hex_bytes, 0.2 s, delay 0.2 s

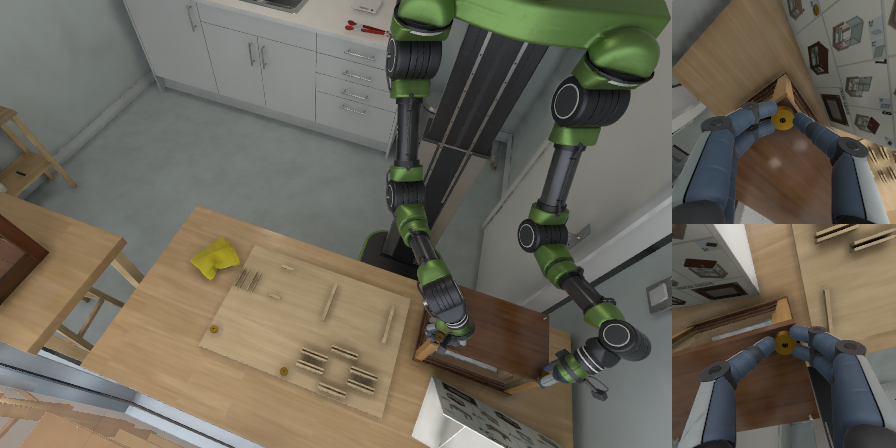R 351 970 273, -1 100 1, -86 -1 51, 15, tips 0 -17 144, 12 15 145, -12 16 145. L 625 969 176, 2 100 0, -87 1 -50, 17, tips 0 18 145, 12 -16 145, -12 -16 145. Base. Camera 2038, 5 83 55, 100 -6 0

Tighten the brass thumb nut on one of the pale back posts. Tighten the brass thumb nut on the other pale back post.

80A7F88008017FC8A7DD480076383480087581B80087F81B7FC8057F6800803894D9680088982480079A81980079881A800800800
